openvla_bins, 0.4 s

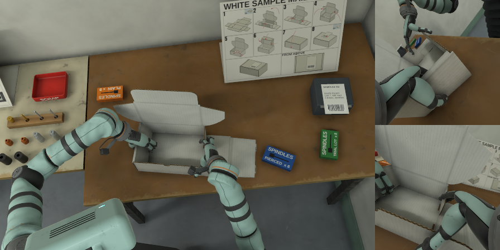R 39 108 1202, -41 32 85, 22 -87 44, 81, tips 13 -22 97, 21 95 100, 0 104 97. L -156 84 1273, 2 43 90, -100 -5 5, 31, tips 13 -23 103, 18 -65 105, 4 -68 105. Base. Camera 1189, -9 -43 -90

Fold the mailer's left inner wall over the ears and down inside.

128 128 128 128 128 128 255 128 128 128 128 128 128 128 128 128 124 128 129 128 128 128 24 128 119 126 128 134 126 128 134 127 128 128 128
